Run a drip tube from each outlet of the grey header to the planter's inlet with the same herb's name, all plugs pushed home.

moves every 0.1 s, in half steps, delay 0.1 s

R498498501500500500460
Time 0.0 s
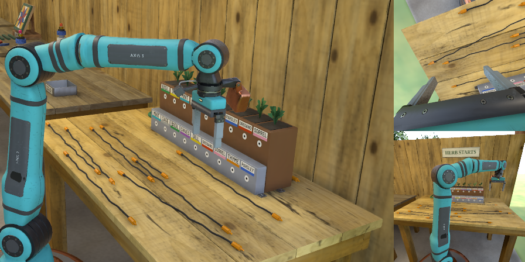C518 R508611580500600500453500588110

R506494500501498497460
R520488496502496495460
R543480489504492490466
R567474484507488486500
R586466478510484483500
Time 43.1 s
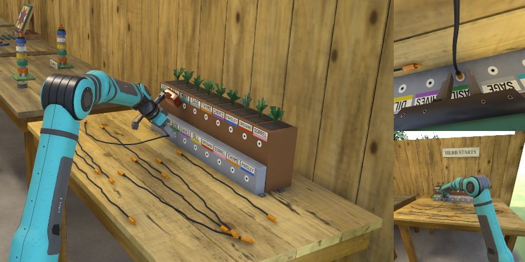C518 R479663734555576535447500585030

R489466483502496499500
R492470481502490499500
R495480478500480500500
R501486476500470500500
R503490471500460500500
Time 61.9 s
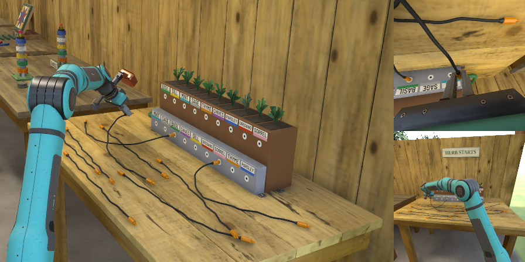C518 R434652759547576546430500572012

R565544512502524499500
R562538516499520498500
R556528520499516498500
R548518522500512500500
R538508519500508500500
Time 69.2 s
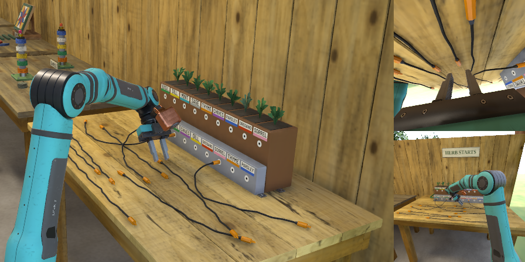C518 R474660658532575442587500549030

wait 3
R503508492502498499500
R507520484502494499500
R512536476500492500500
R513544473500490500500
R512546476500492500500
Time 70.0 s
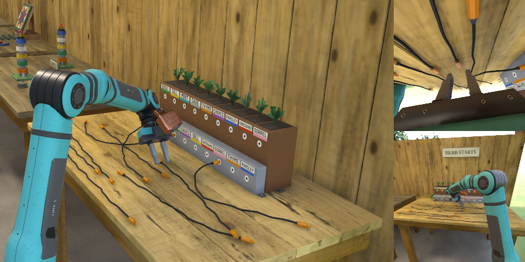C518 R475662656533575443586500550030

R508540482
R505532487
R503526492
R502518495
hold
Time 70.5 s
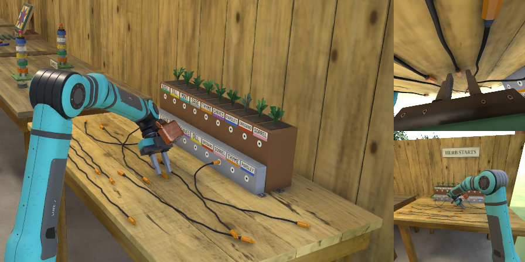C518 R477671653535575444585500553030

hold
R499498498500500500470
hold
R499498498
hold
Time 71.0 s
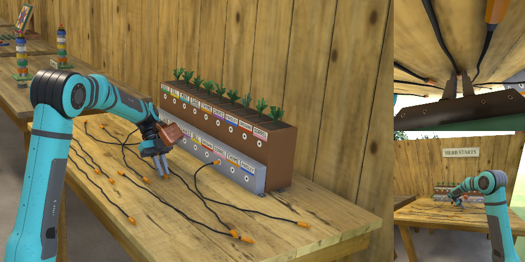C518 R477672653535575444585500553012

R499496498
R500482500
R499462503500496500500
R497434514500486500500
R494414528500472500500
R493394542502462499500
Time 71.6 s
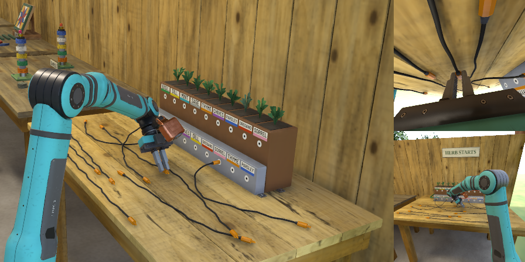C518 R477666654537575445582500557012

R492380551502454499500
R490372556502450499500
R491370558500450500500
R492378559500448500500
R494388559500448500500
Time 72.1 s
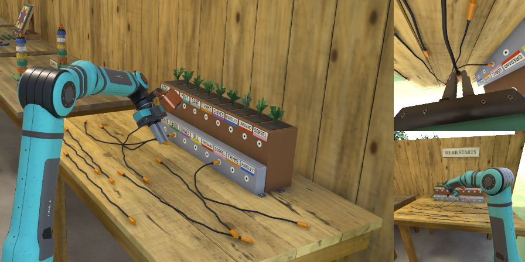C518 R475643665552575460561500579012

R495406558502448499500
R495426558502450499500
R495450562502450499500
R498470564502450499500
R499496565502448499500
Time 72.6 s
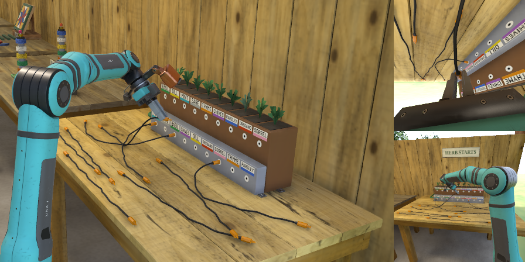C518 R474627676562576478533500594012

R501520566502448499500
R502548568502448499500
R503572572500448500500
R504594574500448500500
R506608573501448502500
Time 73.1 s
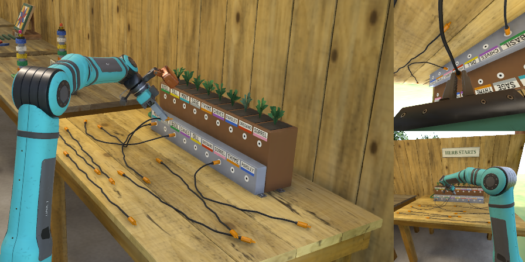C518 R474633692566575503494501600012

R507612571503450501500
R509606563503450501500
R508586553503458501500
R510566541503464501500
R519556536503472501500
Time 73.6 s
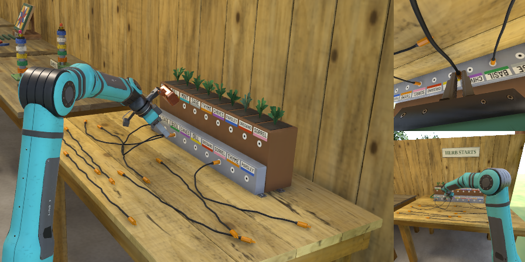C518 R476654705561575525462501592012

R528550536500476500500
R536540535500480500500
R541526531500484500500
R538512524502488499500
R531502518
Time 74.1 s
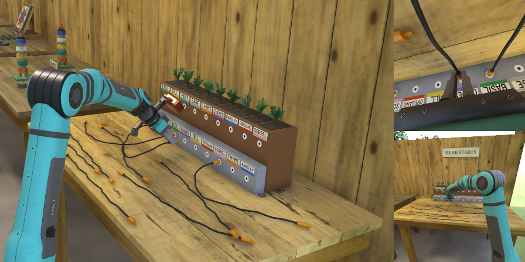C518 R482663713556576534448500586012

hold
hold
hold
hold
R499498498
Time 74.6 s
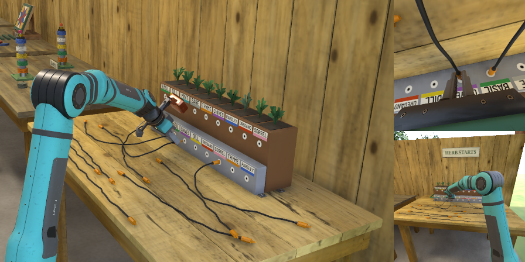C518 R485663715556575535446500584012

hold
hold
hold
R504496500
R508498503499500503500
R513498505
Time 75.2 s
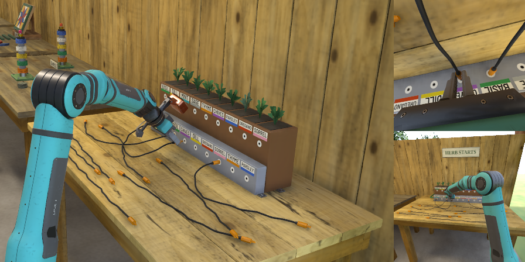C518 R485663715556575535446500584012

R514498507
R514498507502500499500
R513496505
R516498507503500497500
R520498507
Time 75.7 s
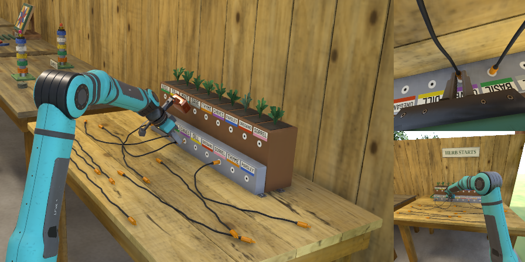C518 R488663716555576535446500584012

R523500510502500495500
R523500510
R526500511504502494500
R529500514
R529500512506500493500
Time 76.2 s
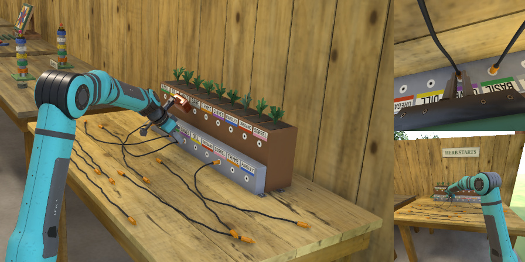C518 R489663717555576535446500584012

R526500511
R507498501501500497500
R496498495500500500500
R493496494
R496498495500500500500
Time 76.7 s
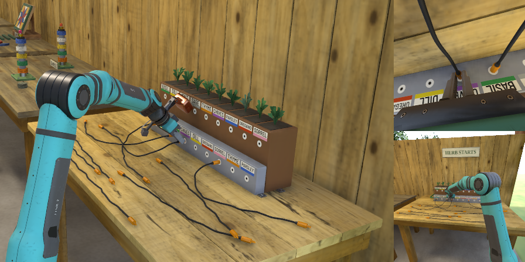C518 R490663718555576535446500584012

hold
R498496494
hold
hold
R498496496500500500500
hold
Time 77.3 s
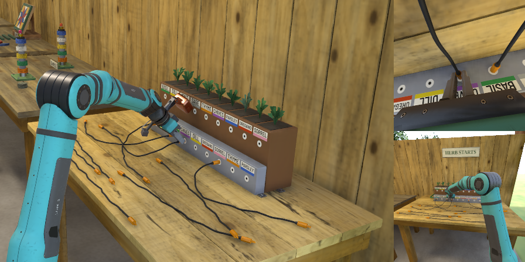C518 R490663718555575536446500584012

R497496497
hold
R497496497500500500518
hold
hold
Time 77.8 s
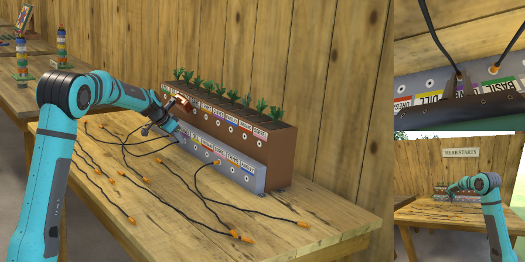C518 R490663718555575536446500584024

hold
R496492495
R487480488500502500500
R479468480500500500500
R475466476500496500500
R473472470500486500500
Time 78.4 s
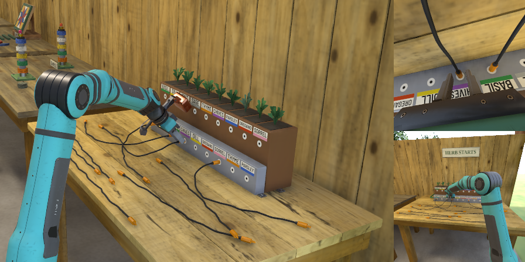C518 R488661716555576535446500584030

R469482461500474500500
R464490450500464500500
R457492437500456500500
R453496433500452500500
R452498431500450500500
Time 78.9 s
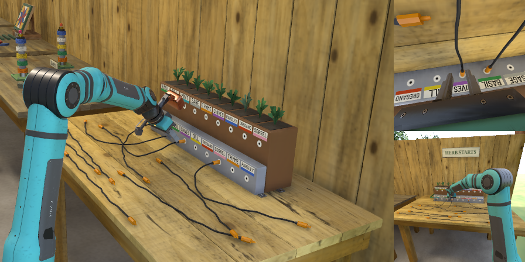C518 R483658710550576542435500576030

R454500430500452500500
R456500434501452502500
R459498437501454502500
R460498439500456500500
R459498441500458500500
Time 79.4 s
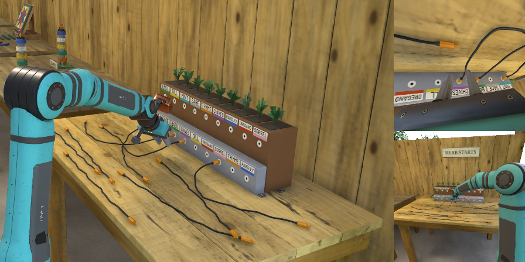C518 R473658695531576558412500548030

R458498439500458500500
R458498439500456500500
R457500436500454500500
R456498434500452500500
R453498433500450500500
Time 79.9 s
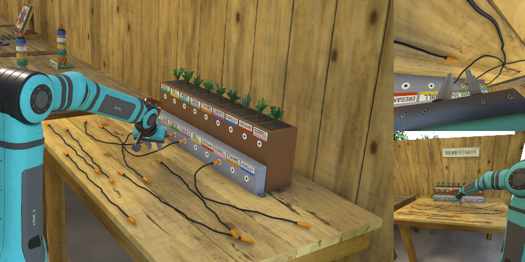C518 R465659684513576564402501520030

R452498431501448502500
R452498429501448502500
R452500429501448502500
R452498429500448500500
R452500429500448500500
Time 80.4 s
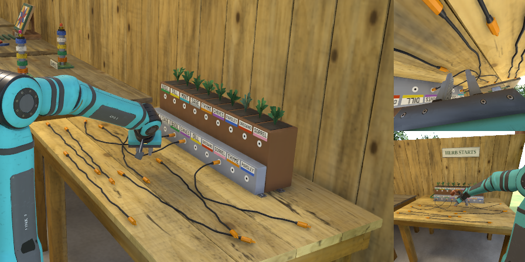C518 R456659670490575565401500485030

R452500429498448501500
R452500429498450501500
R453500433498452501500
R460500439498456501500
R467500451498464501500
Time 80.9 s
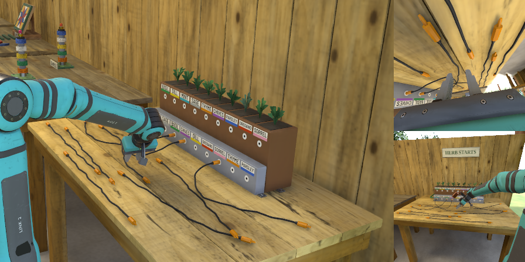C518 R447659656469575558412500452030

R478500466498476501500
R487500479
R494498490500494500500
R498498494
hold
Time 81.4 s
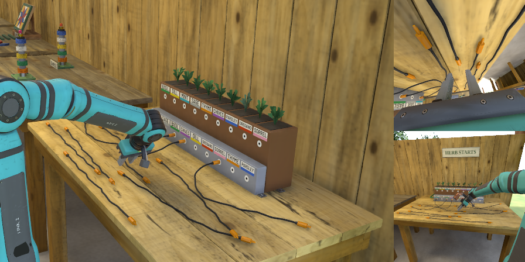C518 R442659650459575552421500438030

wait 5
R500498500
R502498499
hold
hold
R499498498
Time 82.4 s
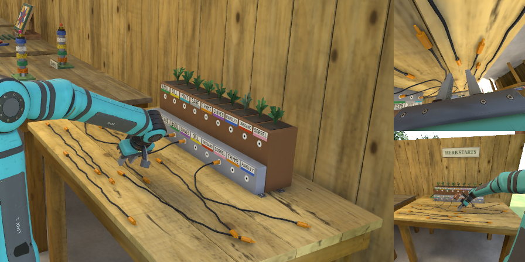C518 R443660650459575552422500438030

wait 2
R494510502
R489522509500498500500
R482538514500496500500
R481546516500494500500
R482546514
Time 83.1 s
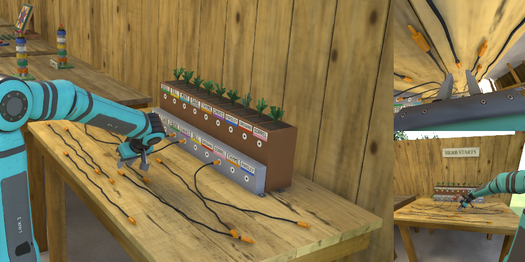C518 R442663651459575551422500437030

R487540512
R492532507
R495526504
hold
R497508499
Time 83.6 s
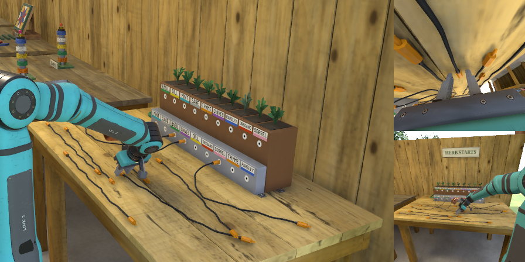C518 R439671654458575550423500436030

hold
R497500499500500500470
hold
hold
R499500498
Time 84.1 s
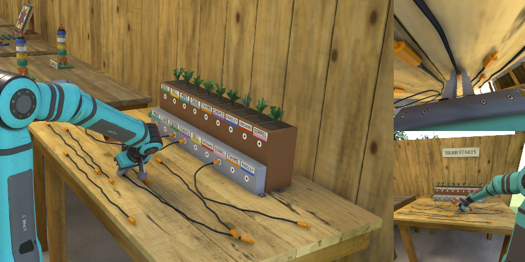C518 R439672654458575550423500436012

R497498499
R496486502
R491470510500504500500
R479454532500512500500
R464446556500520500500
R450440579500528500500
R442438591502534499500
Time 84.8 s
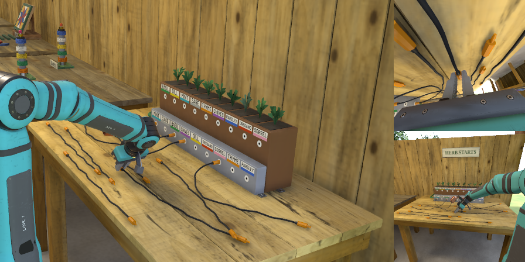C518 R436667658460576552420500439013

R437436599502538499500
R435436600502538499500
R434436603502538499500
R434436603503538501500
R434434603503538501500
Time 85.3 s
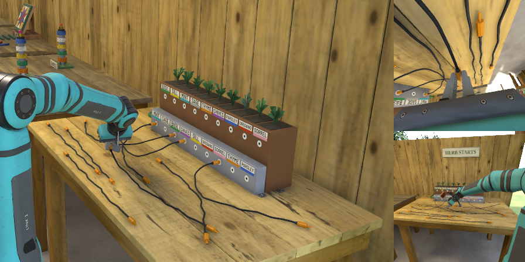C518 R424655677474576559408500461012

R436434602504538500500
R437436601502536499500
R437438599502536499500
R440440598502536499500
R445444598503538501500
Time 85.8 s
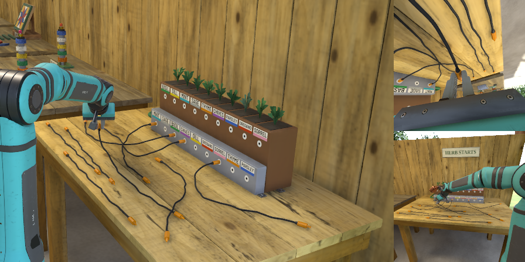C518 R411643697491576564401500485012

R456448598503540501500
R466456598503542501500
R486468594502544499500
R506482588502546499500
R532500580502548499500
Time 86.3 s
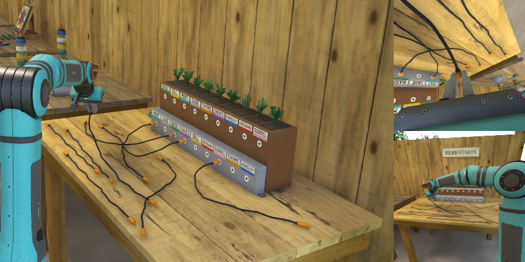C518 R403634717508576565401500513012

R556516570502548499500
R580532558502548499500
R598544549502546499500
R608554538502542499500
R612560532499540498500
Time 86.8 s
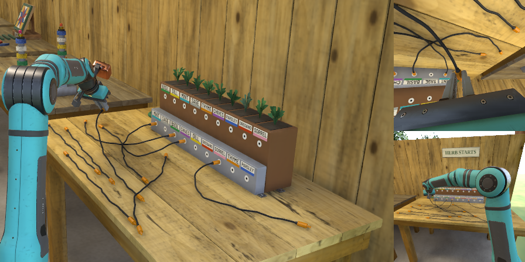C518 R414638732528576559410500544012

R615562527499538498500
R616562524499538498500
R614562525502538499500
R611558524502538499500
R600552524499536498500
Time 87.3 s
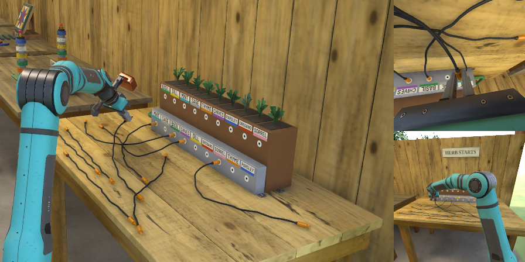C518 R437651738543576549425500566012

R591546521499534498500
R579538524499528498500
R573534524502522499500
R563526526500516500500
R551518525500512500500
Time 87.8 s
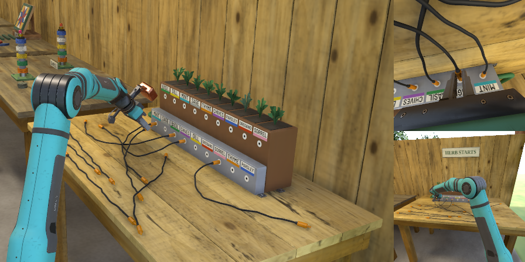C518 R455661744553576538442500581012

R539506521
R530502516
R519498510502502499500
hold
hold
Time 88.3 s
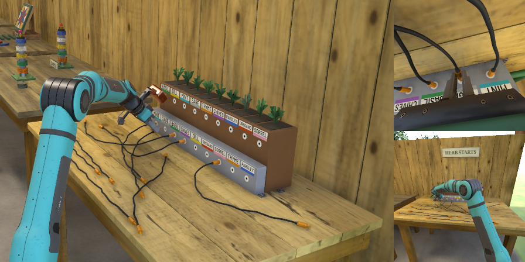C518 R463663748555576535446500584012

hold
hold
R497506497
R496516495
R496528495
R496532495
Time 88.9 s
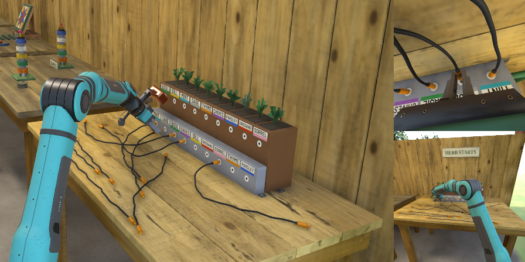C518 R463665749555575535446500584012

R496532495
R496526495
hold
R497506497500500500510
R497502499500500500509
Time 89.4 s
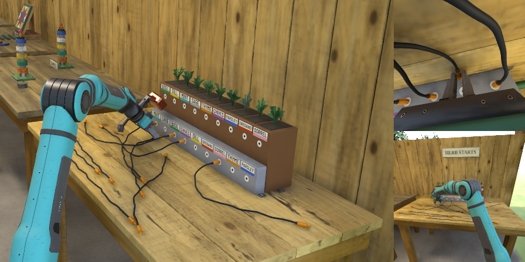C518 R463671748555575535446500584012

R499504498
hold
hold
hold
hold
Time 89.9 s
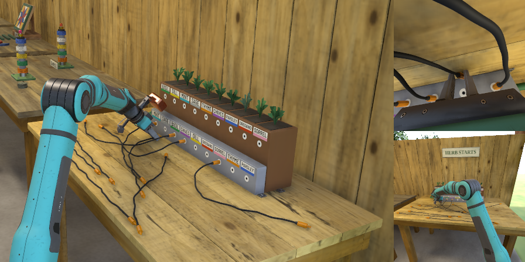C518 R463672748555575535446500584021

hold
hold
hold
hold
R501496497
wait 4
